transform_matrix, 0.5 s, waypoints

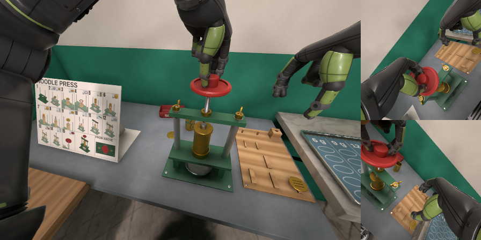R 369 -176 1081, 0 1 -100, 98 21 0, 67, tips 16 6 125, 23 87 126, 7 88 126, -10 40 66, -22 39 59. L 381 -2 1111, 0 0 -100, -91 41 0, 22, tips 14 -30 124, 23 -68 124, 6 -65 125, -10 -43 56, -22 -42 51. Base. Head 10 38. Camera 106 14 1207, 78 14 -62, 17 -98 0
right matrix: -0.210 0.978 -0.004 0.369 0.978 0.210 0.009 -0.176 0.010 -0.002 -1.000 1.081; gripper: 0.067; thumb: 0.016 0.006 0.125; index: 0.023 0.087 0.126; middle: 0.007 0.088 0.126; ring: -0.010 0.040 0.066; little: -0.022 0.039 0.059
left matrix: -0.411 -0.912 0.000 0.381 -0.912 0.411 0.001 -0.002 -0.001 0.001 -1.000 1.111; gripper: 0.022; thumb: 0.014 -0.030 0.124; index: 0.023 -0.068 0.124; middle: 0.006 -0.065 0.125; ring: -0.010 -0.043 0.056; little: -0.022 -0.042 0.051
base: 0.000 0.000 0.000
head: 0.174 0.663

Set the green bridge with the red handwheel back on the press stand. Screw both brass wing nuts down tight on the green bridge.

right matrix: -0.210 0.978 -0.004 0.369 0.978 0.210 0.009 -0.176 0.009 -0.002 -1.000 1.081; thumb: 0.015 0.006 0.125; middle: 0.006 0.088 0.126
left matrix: -0.412 -0.911 -0.001 0.380 -0.911 0.412 0.000 -0.002 0.000 0.001 -1.000 1.104; gripper: 0.007; thumb: 0.015 -0.041 0.121; index: 0.022 -0.063 0.123; middle: 0.006 -0.059 0.123; ring: -0.011 -0.043 0.056
head: 0.172 0.663
